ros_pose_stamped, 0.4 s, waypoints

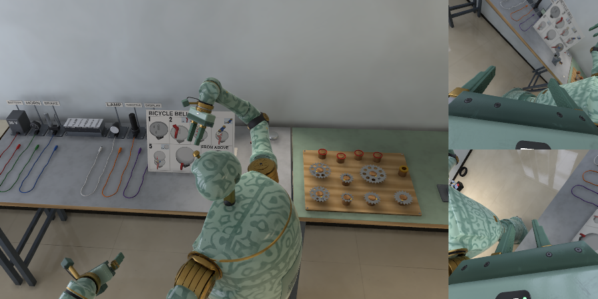R 383 -253 365, 8 62 -78, 93 -32 -16, 36. L 361 323 311, 37 -72 -59, -64 -66 40, 110. Base. Camera -360 741 1433, 38 -63 -67, -88 -48 -5
right_pose: {position: {x: 0.3831, y: -0.2526, z: 0.3652}, orientation: {x: -0.784, y: -0.525, z: -0.217, w: 0.250}}
right_gripper: {position: 0.0364}
left_pose: {position: {x: 0.3608, y: 0.3229, z: 0.3109}, orientation: {x: 0.856, y: -0.254, z: 0.310, w: 0.327}}
left_gripper: {position: 0.1100}
base: {forward: 0.0000, left: 0.0000, turn_left: 0.000}

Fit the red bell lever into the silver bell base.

right_pose: {position: {x: 0.3585, y: -0.3137, z: 0.3431}, orientation: {x: -0.914, y: -0.316, z: -0.168, w: 0.192}}
left_pose: {position: {x: 0.3610, y: 0.3230, z: 0.3109}, orientation: {x: 0.856, y: -0.254, z: 0.311, w: 0.326}}
